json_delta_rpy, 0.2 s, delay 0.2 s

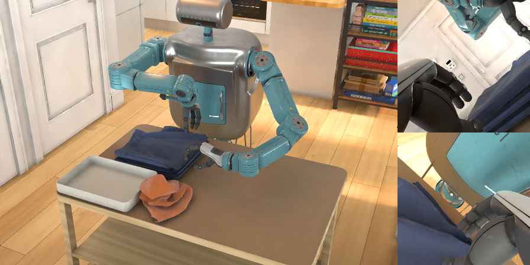R 340 26 892, 15 1 -99, -99 1 -15, 45, tips 15 17 125, 21 77 125, 4 76 125. L 539 133 875, 0 -75 -67, 0 67 -75, 30, tips 15 -24 124, 21 -69 125, 4 -69 126. Base. Camera 1949 810 1829, -80 -37 -47, -42 91 0

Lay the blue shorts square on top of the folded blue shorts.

{"right": {"position": {"x": -0.5, "y": -1.0, "z": -13.1}, "rotation": {"roll": -0.1, "pitch": 0.1, "yaw": 0.7}}}
